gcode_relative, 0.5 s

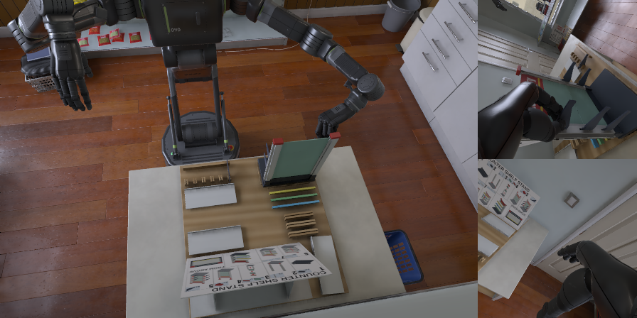R 472 -281 1317, 0 0 -100, 100 0 0, 96, tips 15 -12 123, 21 106 124, 4 106 125, -13 107 122, -28 104 102. L 568 443 1082, 44 -11 -89, 2 99 -11, 0, tips 15 -39 124, 23 -52 126, 7 -53 125, -10 -43 56, -22 -41 51. Base. Camera 1096 19 1981, -47 11 -88, 15 99 4

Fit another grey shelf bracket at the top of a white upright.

T1 G91 G1 X0.1 Y-0.3 Z-0.1
T2 G91 G1 X-0.2 Y-0.1 Z-5.1 A-0.2 B-2.9 C-0.1 S0.0
